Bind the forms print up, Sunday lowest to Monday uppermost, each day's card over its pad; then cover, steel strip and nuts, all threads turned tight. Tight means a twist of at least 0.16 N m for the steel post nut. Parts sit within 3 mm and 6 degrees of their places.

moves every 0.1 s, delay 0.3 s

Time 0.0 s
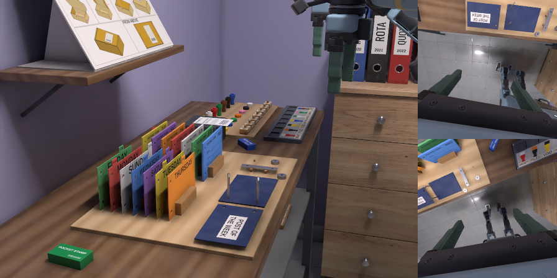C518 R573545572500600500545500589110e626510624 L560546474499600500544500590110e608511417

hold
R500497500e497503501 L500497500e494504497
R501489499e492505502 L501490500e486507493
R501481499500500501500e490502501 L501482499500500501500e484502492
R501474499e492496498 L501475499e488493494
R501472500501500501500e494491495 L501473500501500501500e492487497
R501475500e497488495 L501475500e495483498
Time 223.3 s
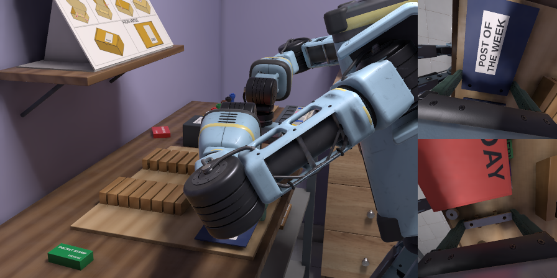C518 R533623562500600500405500532100e567555629 L513622492500600500406500533104e504576417

R500479501e498486502 L500479500500506500500
R500475500 L500475500500507500500
R500476500 L501477500500506500500
R500485500 L500486499
L500495500500501500500
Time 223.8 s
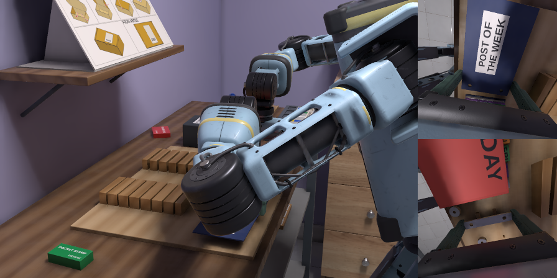C518 R533615562500600500405500532100e566551630 L513614492500600500408500540104e502573418

R500500500
L500500500
hold
hold
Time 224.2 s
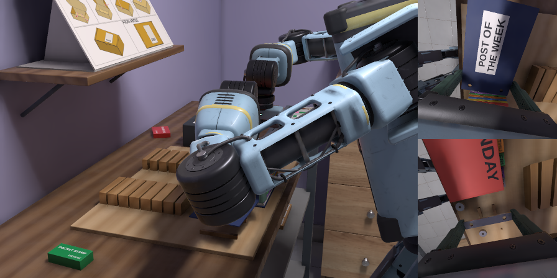C518 R533612562500600500405500532100e566549630 L513611492500600500410500543104e501571418

hold
L500501500
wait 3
R500492500 L500491500500503500500
R500483500 L500483500500506500500
R500479500 L500478501500510500500
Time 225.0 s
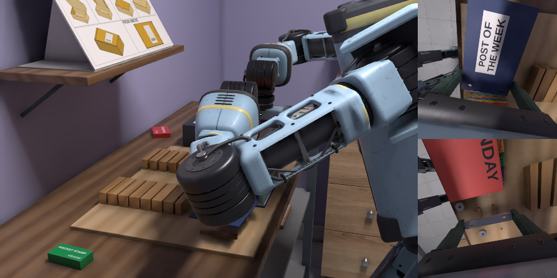C518 R533612562500600500405500532100e566549630 L513611492500600500410500543104e501571418

R501480500500499499500 L500479501500514500500e491483505
R500487500 L500487502500517500500e491480503
R500496500 L501496503499518500500e494487504
L501499505500518500500e497494505
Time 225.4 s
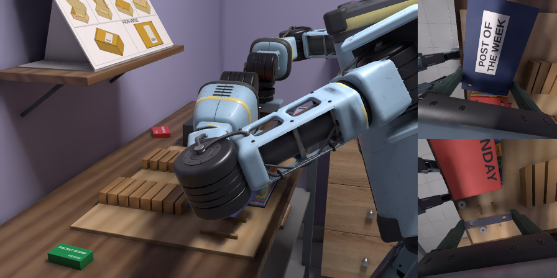C518 R533605562500600500405500532100e566545631 L513604493500600500415500553104e498566419

L501499505500518500500e496491504
L501500504500518500500e494486503
L501500504500519500500e496489503
L501499504500519500500e498495504
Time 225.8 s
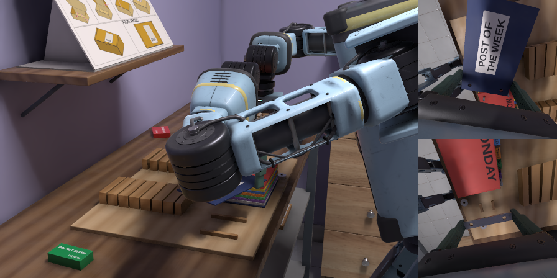C518 R533603562501600500405500531100e566544631 L513601494500600500433500574104e496561421

L501499504500518500500e498497504
L502501504500518500500
L501499504500518500500
R500499500 L501499504500518500500
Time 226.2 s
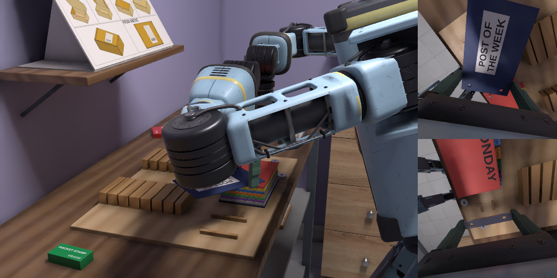C518 R533602562500600500405500531100e566544631 L514601496500600500457500590104e495558423

L501500504500518500500
L501499504500518500500
L501499504500518500500
L501500504500518500500
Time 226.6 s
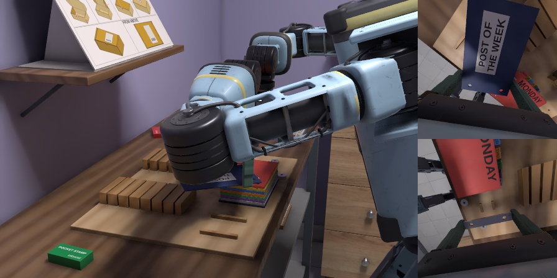C518 R533603562501600500405500531100e566544631 L514601498500600500484500599104e494558425

L501500504500518500500
L501499504501518500500
L501499505501518500500
L501500505500519501500
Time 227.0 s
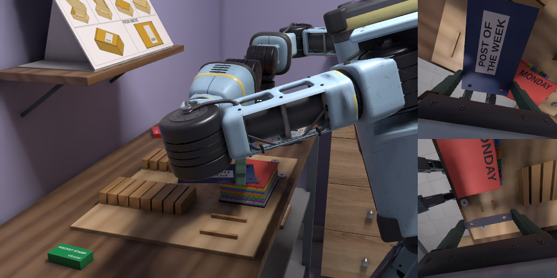C518 R533603562501600500405500531100e566544631 L515601499500600500512500599104e493557427

L501500504500519501500
L501499504500518500500
L501499504500518500500
L501500504500518500500e498495505
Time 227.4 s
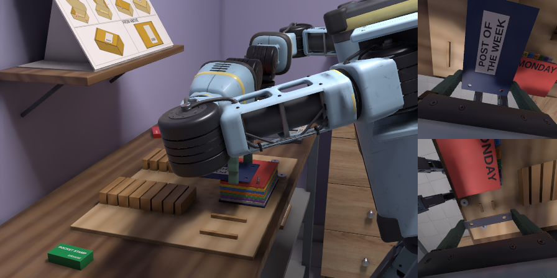C518 R533603562501600500405500531100e566544631 L515601502500600500543500590104e493556429

L501500505500518500500
L502499507500518500500
L502499509500518500500
L502500509500518500500
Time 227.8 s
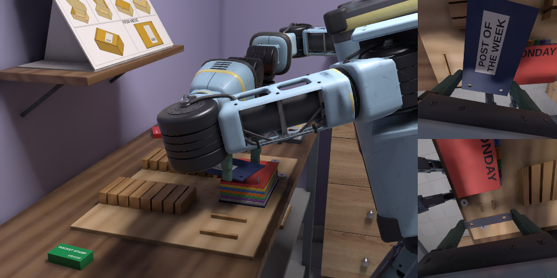C518 R533603562501600500405501531100e566544631 L516601504500600500566500575104e492555431

L502500509500518500500
L502500509500518500500
L502500509500518500500
L502500509501518500500
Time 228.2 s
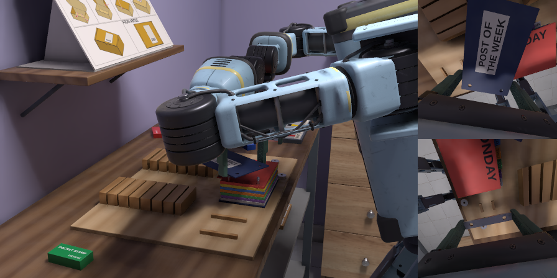C518 R533603562501600500405500531100e566544631 L517600507500600500583500556104e491554436

L502499509501518500500
L502499509500518501500
L503500509500518501500
L503500509500518500500
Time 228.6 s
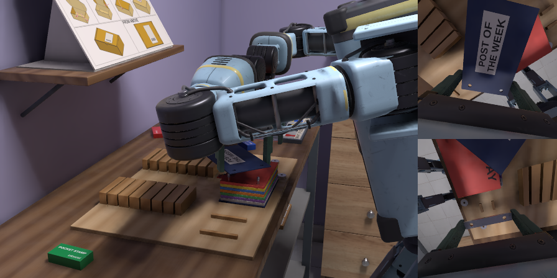C518 R533603562501600500405500531100e566544631 L518600512500600500596500528104e491554440

L502500509500518500500
L502500509500518500500
L502500509500518500500
L502500509500518500500e499495509
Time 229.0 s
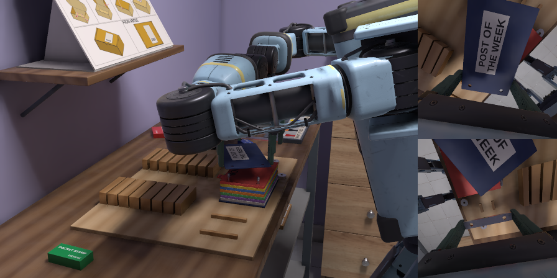C518 R533603562501600500405500531100e566544631 L519600515500600500600500503104e491553445

L502502508500517500500
L502506506501512500500
L501510504501507500500
L500508502500503500500
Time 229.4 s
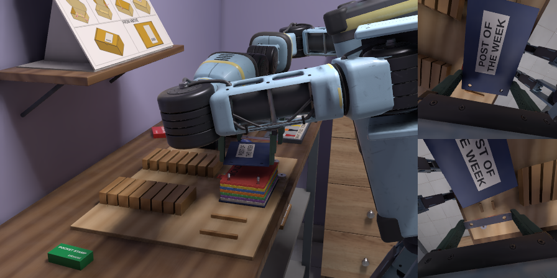C518 R533603562501600500405501531100e566544631 L520601519500600500596500473104e491552449

L500505500
hold
hold
hold
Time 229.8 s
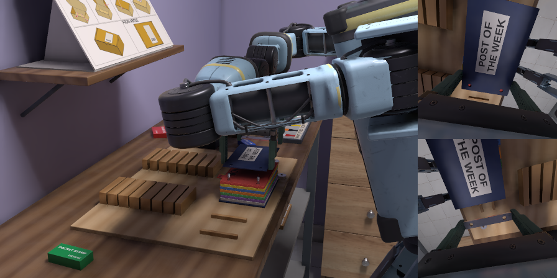C518 R533603562501600500405500531100e566544631 L520604521500600500594500466104e491554450

hold
hold
L498500495
L496501489
L497503490
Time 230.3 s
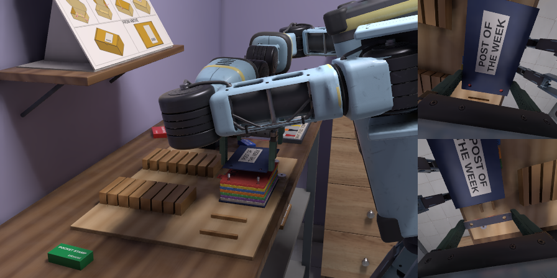C518 R533603562501600500405500531100e566544631 L520604520500600500594500466104e491554450

L498506494
L499507498
L500507500
L500506500
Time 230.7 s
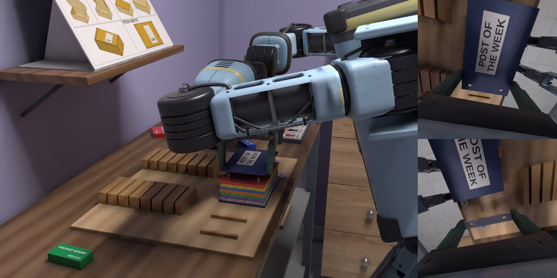C518 R533603562501600500405500531100e566544631 L519606517500600500594500466104e491554445

hold
L500501500
hold
hold
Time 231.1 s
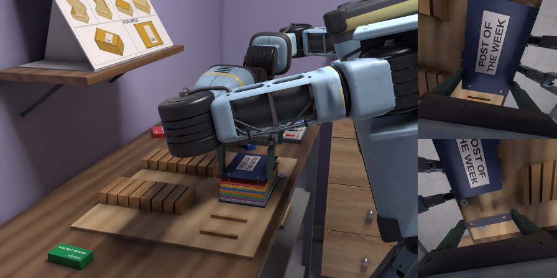C518 R533603562501600500405501531100e566544631 L519608517500600500594500466104e491556445

hold
L500502500
L500504500
L500504500
L500503500500501499510
hold
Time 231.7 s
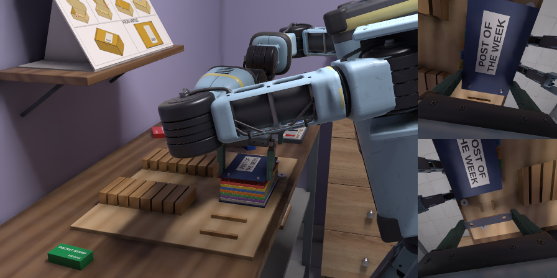C518 R533603562501600500405500531100e566544631 L519609517500600500594500466104e491556445

L500500500500500500500
hold
hold
hold
L500499499
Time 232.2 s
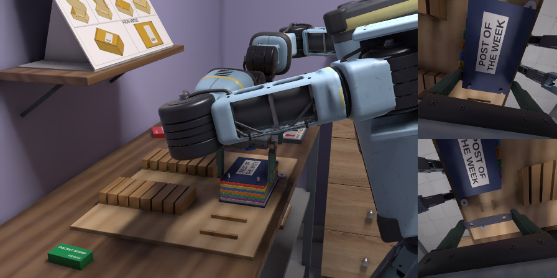C518 R533603562501600500405500531100e566544631 L519610517500600500594500466110e491557445

L500492499
R500500498 L498484496500498500460
R497500490 L493482484500494500460
R494500479 L488484470500490500460
R490499465 L483490459500486500460
R487499454e463500464 L481495453500484500465e508491447
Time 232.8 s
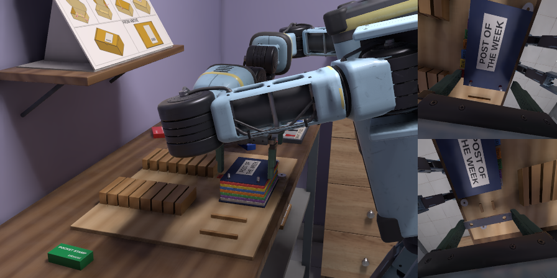C518 R533603561500600500405500532100e564544630 L518605515500600500595500468102e491554441

R486500450e462500458 L480496451500483500500
R486500450e466501456 L480496452499483500500
R487500450 L482497455499482500500
R487500450 L484497461500482500500
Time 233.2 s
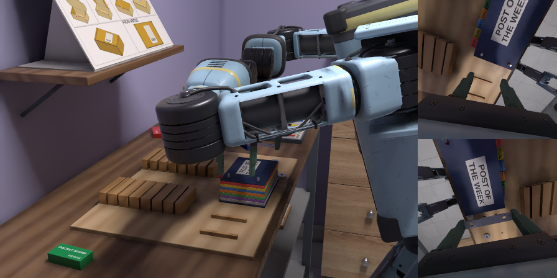C518 R527602544501600500405501531100e549545615 L510601497500600501599500489045e494550419

R487500452 L489498472500482500500
R488500457 L493499482499482500500
R491501471 L495499489499482500500
R495501484 L495499491500482500500
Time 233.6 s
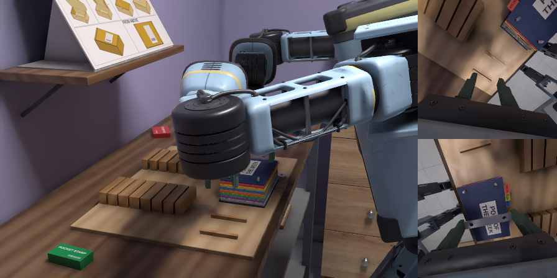C518 R521603522501600500405501531100e537546595 L502600478500600501599500517045e502548400

R498501493 L496499491500482500500
L496500491500482500500
R500500500 L496500491500482500500
L496499491500482500500
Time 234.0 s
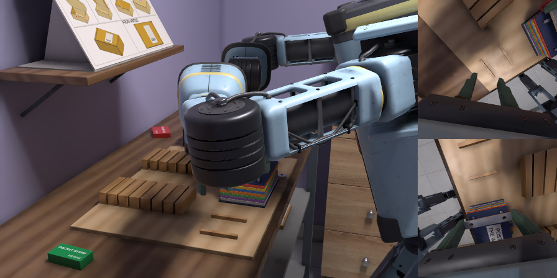C518 R518603511500600500405500531100e534547586 L500599473500600500590500544045e505547396

L496499491500482500500
L496499490500482500500e506495492
L496500490500482500500e506494493
L496499491500482500500
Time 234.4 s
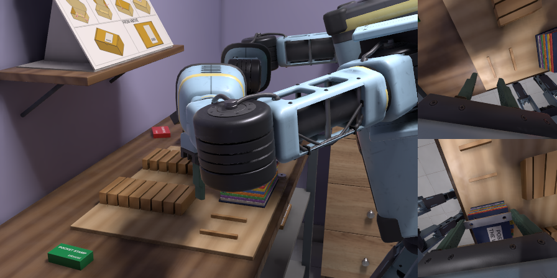C518 R517603511500600500405500531100e534547586 L498599469500600500575500567045e507547392

L496499491500482500500
L496500491500482500500
L497499492500483500500
L497499493499486500500
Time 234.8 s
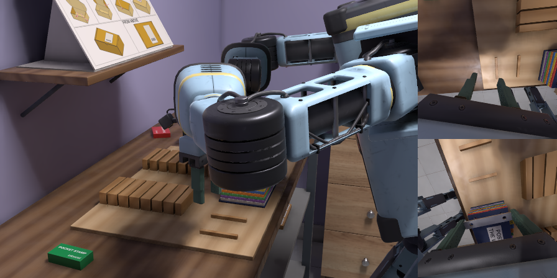C518 R517603511500600500405500531100e534547586 L496599465500600500553500585045e510545388

L498500495499492500500
L500500499500498500500
L500500500
hold
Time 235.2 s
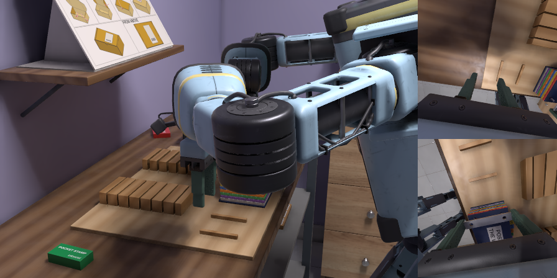C518 R518603511500600500405500531100e534547586 L495598461500600500532500595045e512545386

hold
hold
R501505502
R502510504500501501500
R502511503
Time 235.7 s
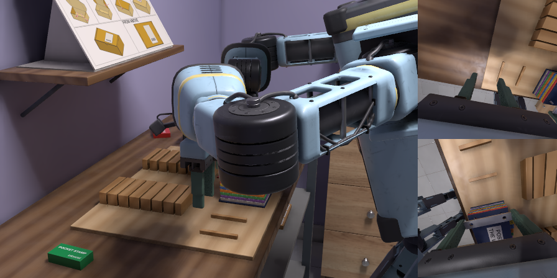C518 R517603511500600500405500531100e534547586 L495598461500600500532500595045e512545386

R501510502500500500500
R500508501
R499507500
R500505500
